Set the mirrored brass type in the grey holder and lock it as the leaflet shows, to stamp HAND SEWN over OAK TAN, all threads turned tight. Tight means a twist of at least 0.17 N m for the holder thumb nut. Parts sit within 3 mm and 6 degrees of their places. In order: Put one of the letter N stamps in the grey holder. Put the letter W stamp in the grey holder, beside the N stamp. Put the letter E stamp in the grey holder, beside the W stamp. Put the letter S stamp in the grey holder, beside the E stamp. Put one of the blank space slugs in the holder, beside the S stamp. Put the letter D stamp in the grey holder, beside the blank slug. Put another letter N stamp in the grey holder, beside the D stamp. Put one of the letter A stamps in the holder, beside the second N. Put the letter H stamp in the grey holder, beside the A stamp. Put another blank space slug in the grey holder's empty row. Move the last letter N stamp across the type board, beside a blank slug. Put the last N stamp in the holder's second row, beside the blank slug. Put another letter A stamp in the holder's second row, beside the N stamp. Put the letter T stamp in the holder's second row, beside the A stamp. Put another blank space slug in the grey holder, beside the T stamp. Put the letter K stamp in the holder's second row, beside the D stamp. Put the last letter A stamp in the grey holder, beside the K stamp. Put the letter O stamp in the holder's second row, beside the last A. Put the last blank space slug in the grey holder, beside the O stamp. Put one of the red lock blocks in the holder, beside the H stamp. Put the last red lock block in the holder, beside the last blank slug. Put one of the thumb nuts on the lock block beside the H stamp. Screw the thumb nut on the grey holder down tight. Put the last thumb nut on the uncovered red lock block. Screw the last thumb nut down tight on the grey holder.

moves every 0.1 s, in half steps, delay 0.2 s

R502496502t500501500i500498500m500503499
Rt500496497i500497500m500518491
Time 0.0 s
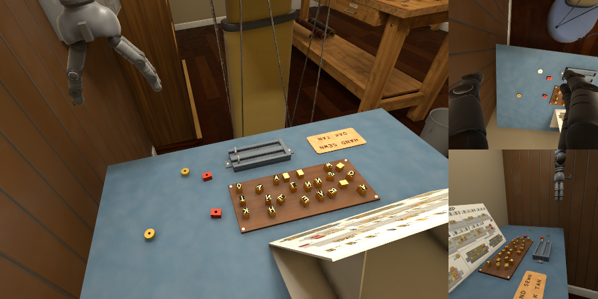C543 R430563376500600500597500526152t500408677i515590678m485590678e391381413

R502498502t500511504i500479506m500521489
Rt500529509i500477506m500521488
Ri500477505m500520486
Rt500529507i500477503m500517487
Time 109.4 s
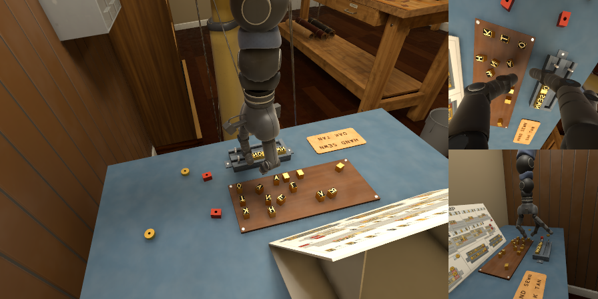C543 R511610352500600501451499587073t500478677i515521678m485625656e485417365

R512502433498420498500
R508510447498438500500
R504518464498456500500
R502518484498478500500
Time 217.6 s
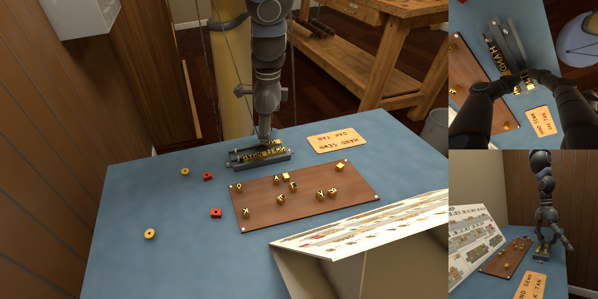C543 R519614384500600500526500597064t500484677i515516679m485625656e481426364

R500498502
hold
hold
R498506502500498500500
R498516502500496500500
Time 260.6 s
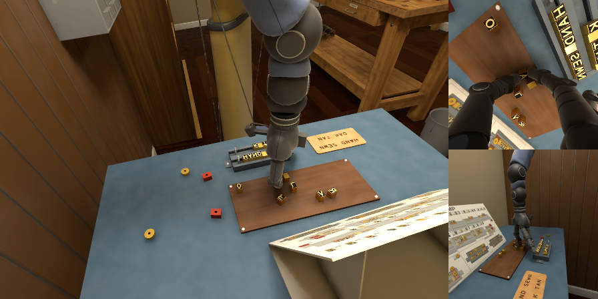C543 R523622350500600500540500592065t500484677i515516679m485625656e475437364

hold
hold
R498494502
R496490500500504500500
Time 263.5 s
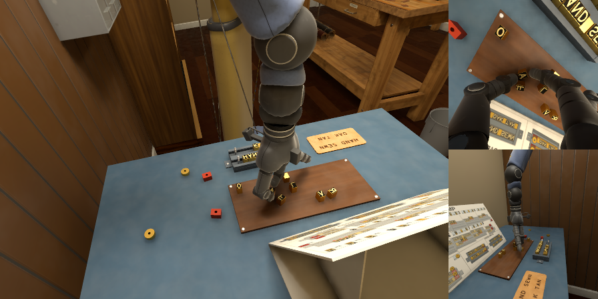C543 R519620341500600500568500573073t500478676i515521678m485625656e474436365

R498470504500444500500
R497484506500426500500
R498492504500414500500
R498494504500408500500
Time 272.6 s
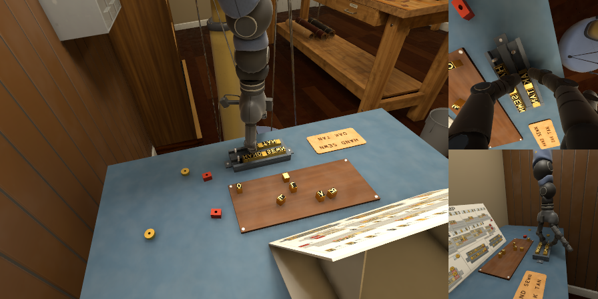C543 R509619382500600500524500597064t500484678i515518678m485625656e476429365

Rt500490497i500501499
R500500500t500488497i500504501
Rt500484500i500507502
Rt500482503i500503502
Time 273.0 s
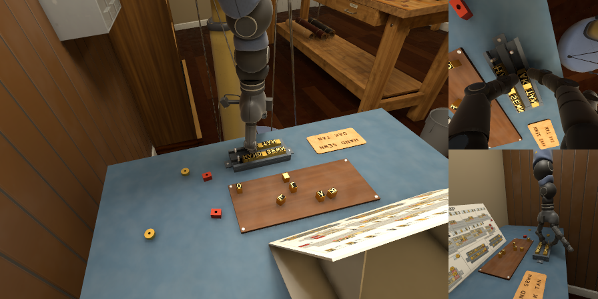C543 R509619382500600500524500597069t500480675i515517677m485625656e476430365

Rt500484507
Rt500491507i500498500
Rt500492506
hold
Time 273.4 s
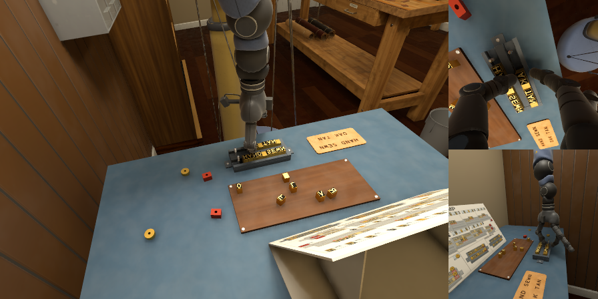C543 R509619383500600500523500597075t500476674i515521679m485625656e476430365

hold
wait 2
R500496498
R500490498
R500478498
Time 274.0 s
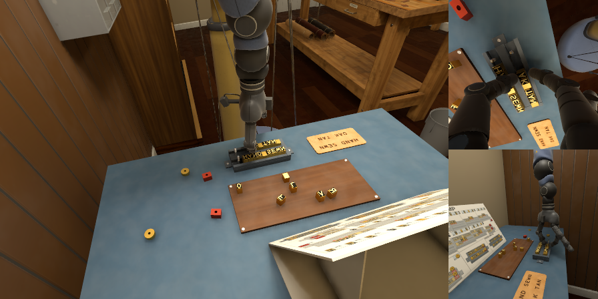C543 R509619383500600500524500597072t500478677i515520679m485625656e476429365

R501466494t500491503
R496460483t500492504
R490464469t500495503
R484476446
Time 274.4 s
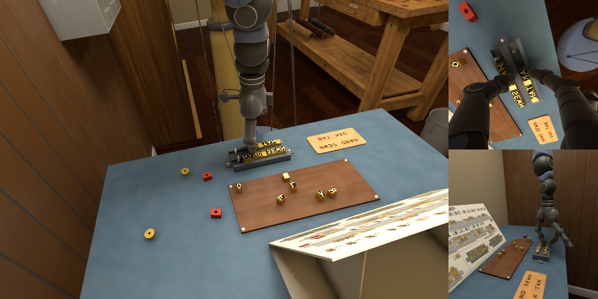C543 R509614381500600500523500597080t500470679i515520679m485625656e476425366

R479486427i500501500
R474494414500498500500
R471498408
R474500412
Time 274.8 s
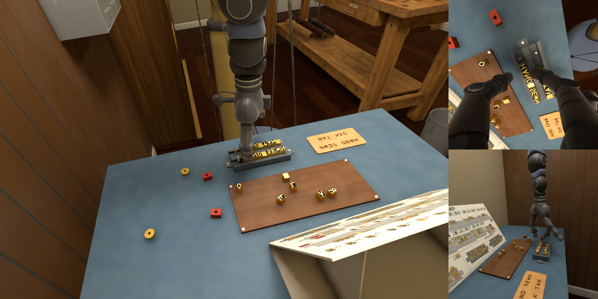C543 R505610368500600500523500597082t500468681i515520679m485625656e477418368

R477502423
R483512442
R488520464
R492520483
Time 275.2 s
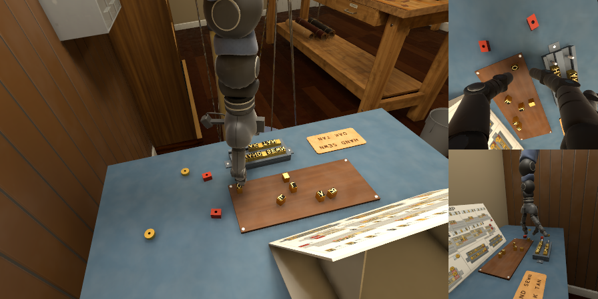C543 R500611349500600500523500597083t500468681i515521679m485625656e477418368

R496514498
R500506502
R500500502
hold
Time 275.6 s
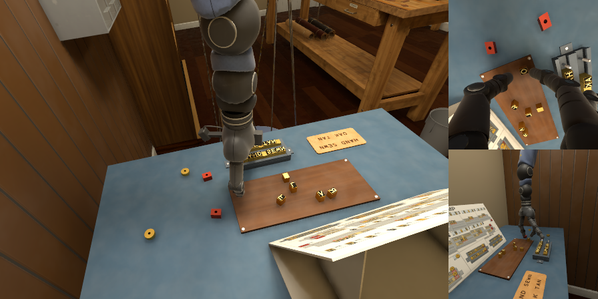C543 R499616346500600500523500597083t500468681i515521679m485625656e476422367

hold
R500498504
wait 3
Rt500505498
Rt500508496
Rt500509496
Rt500506497
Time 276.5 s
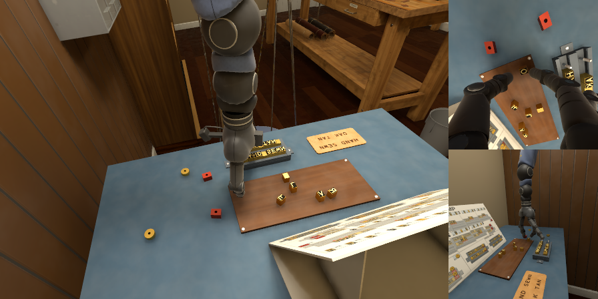C543 R499616346500600500523500597082t500468681i515521679m485625656e476423367

hold
hold
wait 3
R498504504500498500500
R496512503500496500500
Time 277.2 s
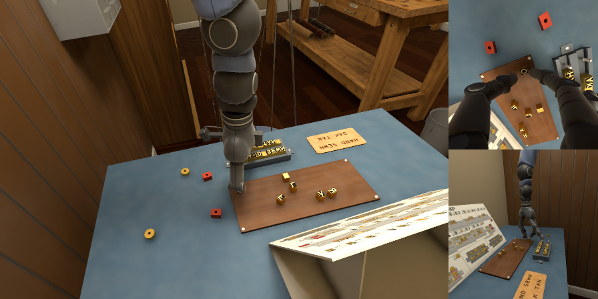C543 R499616346500600500523500597073t500477677i515521679m485625656e476423367

R496516503
R498518504
R500516504
R500510502
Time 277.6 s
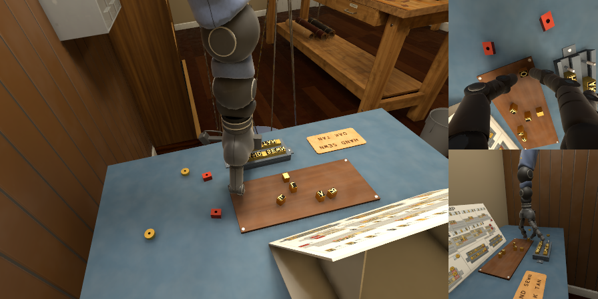C543 R498619346500600500521500598073t500477677i515521679m485625656e476425366

R500504502
hold
hold
hold
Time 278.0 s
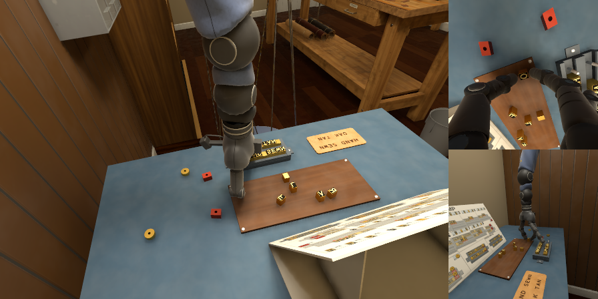C543 R498622346500600500521500598073t500477677i515521679m485625656e476428365

Rt500507500i500494500
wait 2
Ri500496499
Rt500504499i500494498
Rt500505498i500492497
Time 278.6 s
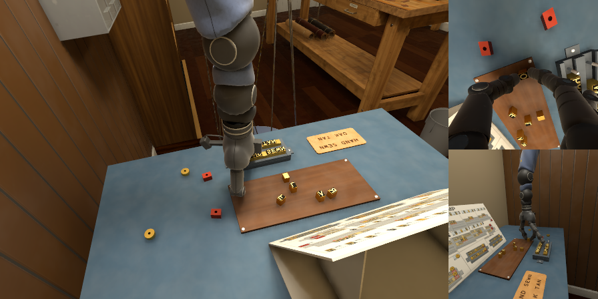C543 R498622346500600500521500598066t500482677i515517679m485625656e476429365

Rt500506497i500490496
Rt500507497i500489495
Rt500507497i500488495
Rt500507497i500487494
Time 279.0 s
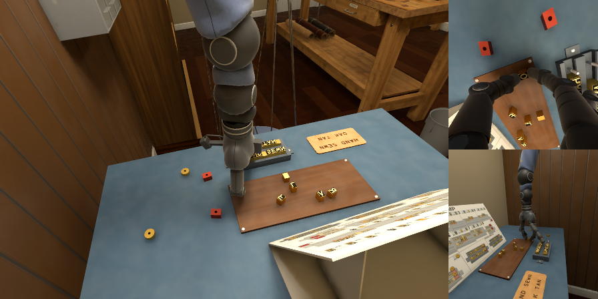C543 R498622346500600500521500598065t500483677i515516679m485625656e476429365

hold
hold
R498482502
R498466502
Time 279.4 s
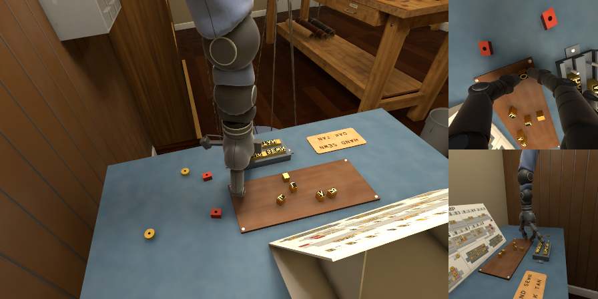C543 R498622346500600500521500598064t500483676i515515678m485625656e476429365

R500448504
R503438512
R507446541
R512462572500502500500
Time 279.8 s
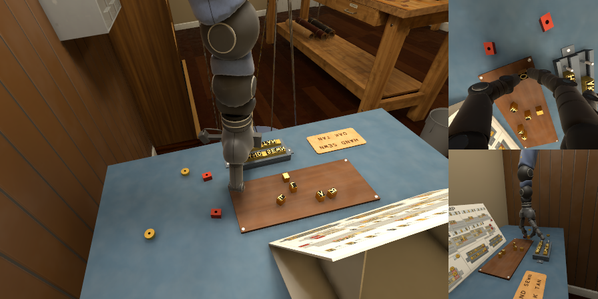C543 R498616346500600500521500598064t500483676i515515678m485625656e476423367

R515480592500504500500
R518492601502504498500
R518498599502504498500
R516504588500504500500
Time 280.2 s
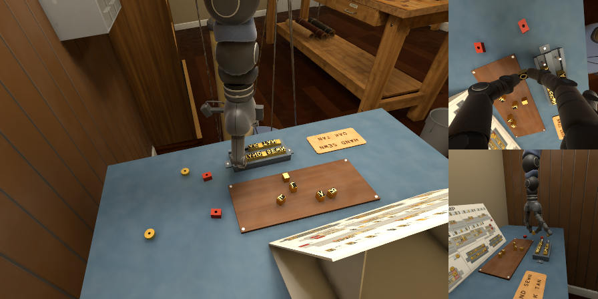C543 R501607360499600499522501597065t500483676i515515678m485625656e477414369

R510514568
R507522545
R503522525
R499516508
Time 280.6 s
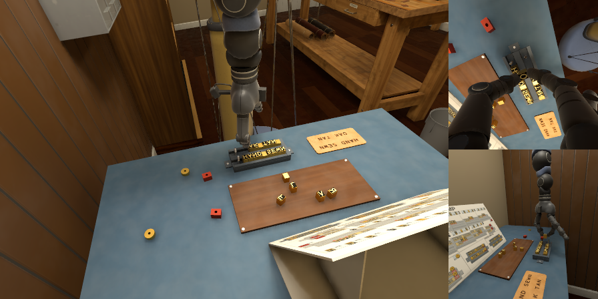C543 R505609378500600499525501597065t500483676i515515678m485625656e477417368

R498508504
hold
hold
hold
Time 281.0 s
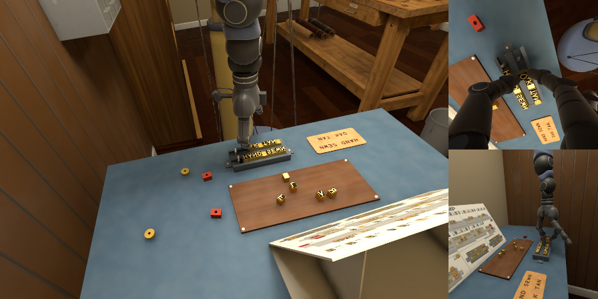C543 R505613380500600500525500597065t500483676i515515678m485625656e476421367

R500498502
hold
hold
hold
R500508504
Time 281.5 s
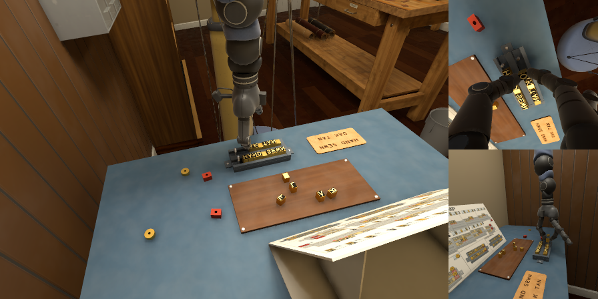C543 R505614381500600500525500597065t500483676i515515678m485625656e476422367

R500518504500498500500
R500520502
R500514502
R502508504
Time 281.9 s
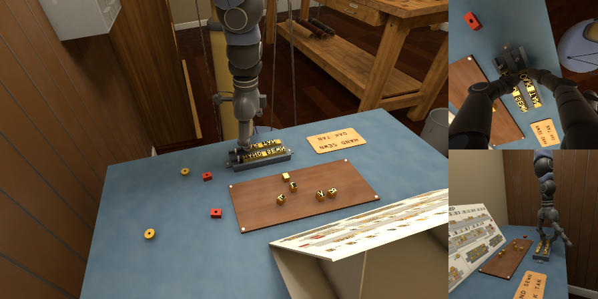C543 R505616381500600500524500597065t500483676i515515678m485625656e476424366

R502502502
R502502502t500501501i500499501
R502504502i500498501
R502504502i500497501
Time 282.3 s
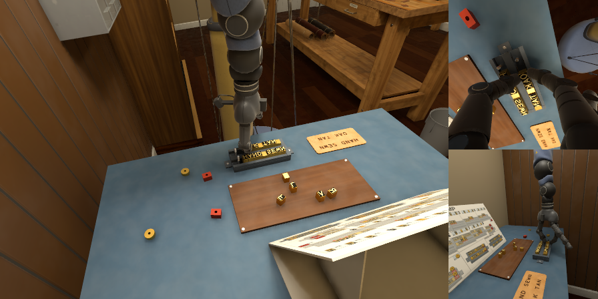C543 R505618381500600500524500597064t500484676i515516678m485625656e476427366

R502500504t500502500i500493499
R502500504i500490497
Rt500501499i500488494
Rt500502498
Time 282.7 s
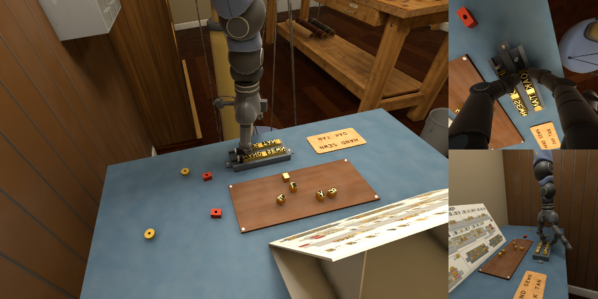C543 R506619381500600500524500597065t500484678i515517680m485625656e476428366

Rt500502497i500490495
Rt500504497i500490495
Rt500505497i500490495
Rt500496498i500499497
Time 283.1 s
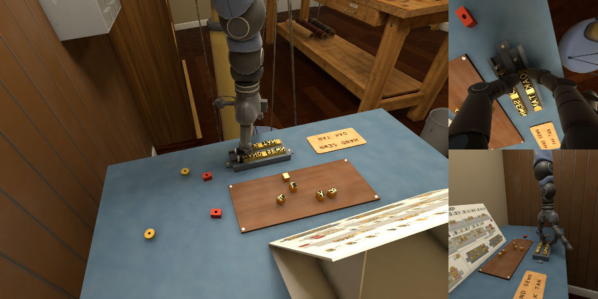C543 R506619381500600500524500597065t500483676i515515678m485625656e476428366

Rt500493499i500503497
Rt500489500i500506498
Rt500488503i500509501
Rt500487505i500506503
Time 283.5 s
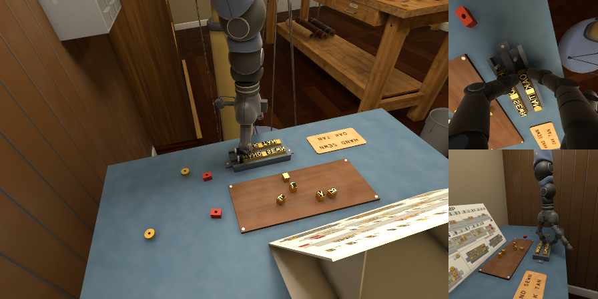C543 R506620381500600500524500597068t500481674i515517676m485625656e476428365

Rt500490507i500500503
Rt500494506
Rt500496506i500496501
Rt500496504i500497500
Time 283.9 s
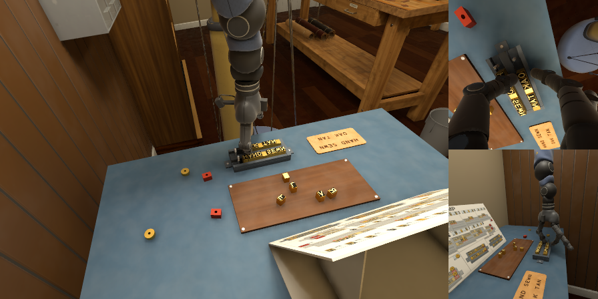C543 R506619382500600500524500597073t500478676i515523678m485625656e476428366

Rt500496502
Rt500494499
Rt500492496
Rt500490496
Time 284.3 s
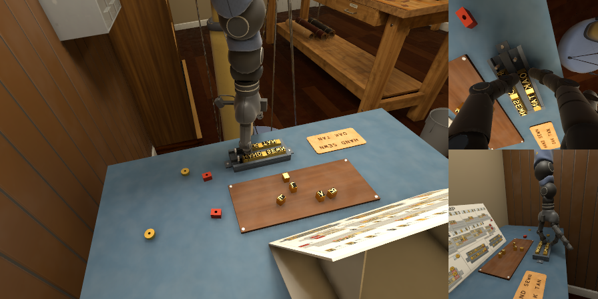C543 R506619382500600500524500597069t500481679i515519679m485625656e476428366

R500496498t500490496
R500490500t500489499
R500482500t500491503
R500472498t500496507
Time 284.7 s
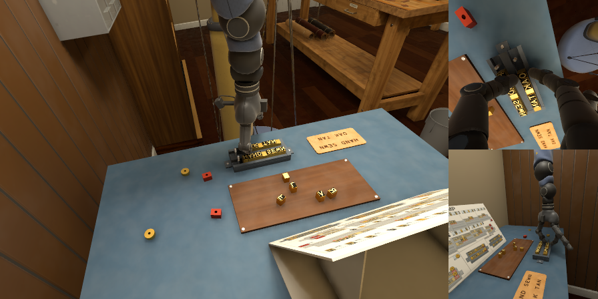C543 R506619382500600500524500597072t500478672i515519679m485625656e476428366

R505466495500508500500t500498506
R510462487500522500500t500499504
R519468476500542500500i500501500
R531482461500562500500
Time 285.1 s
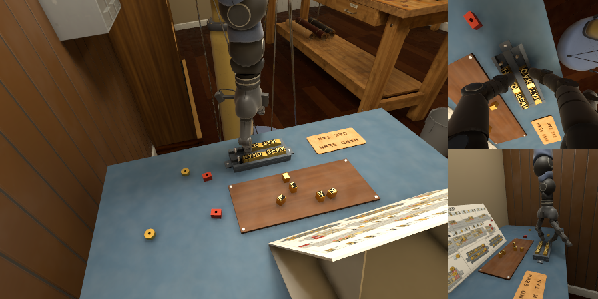C543 R507614380500600500529500596078t500472678i515519679m485625656e476423367

R538492450500578500500
R539496444500586500500
R543498443500590500500
R543498441500592502500
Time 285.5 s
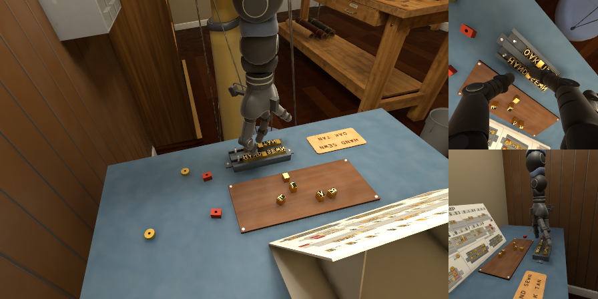C543 R514610371500600500571500570079t500471679i515520679m485625656e475421368

R541498444500586500500
R538502450500580500500
R531510459500566502500
R523520473498548500500
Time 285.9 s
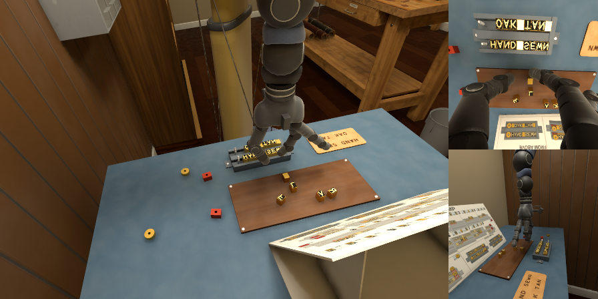C543 R523611358500600501599500511079t500471679i515520679m485625656e473426367

R514522484498528500500
R505518495498512500500
R500510500
R498502504500500500500
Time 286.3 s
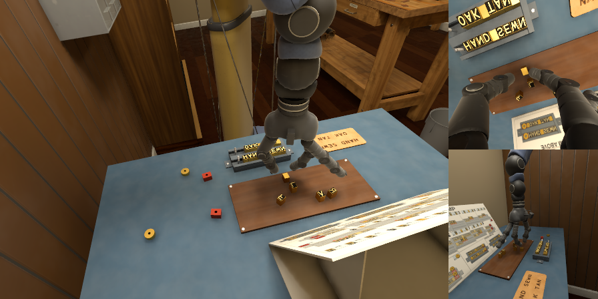C543 R527615352500600501598500479079t500471679i515520679m485625656e472434366

R500498504
hold
hold
hold
Rt500504499
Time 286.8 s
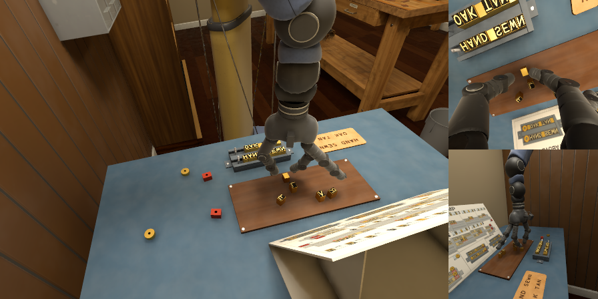C543 R527617352500600500598500479079t500471679i515520679m485625656e472436365

Rt500506499
Rt500506498
hold
hold
hold
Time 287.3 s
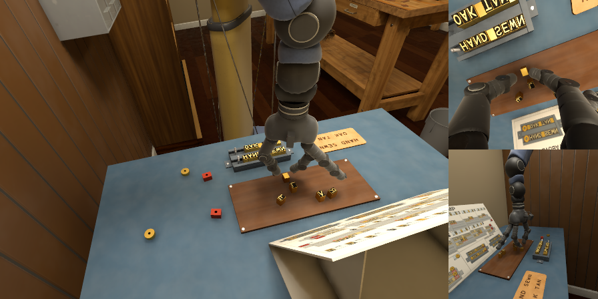C543 R527617352500600500598500479073t500477677i515520679m485625656e472436365

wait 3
R502504502
R504510502
R502516502500502500500
R500518502
R500514504
